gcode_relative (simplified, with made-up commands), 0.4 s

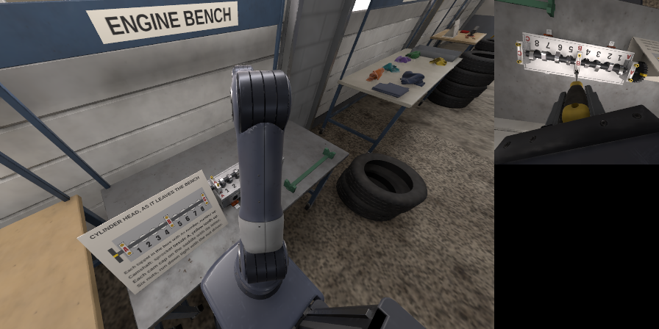R 465 -276 336, 0 0 -100, -43 90 0, 33. Base. Head -40 48. Camera 1 102 778, 51 -43 -74, -65 -76 0

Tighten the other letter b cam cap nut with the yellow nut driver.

G91 G1 X-6.8 Y3.1 Z12.9 A0.8 B-0.9 C26.3 S0.0
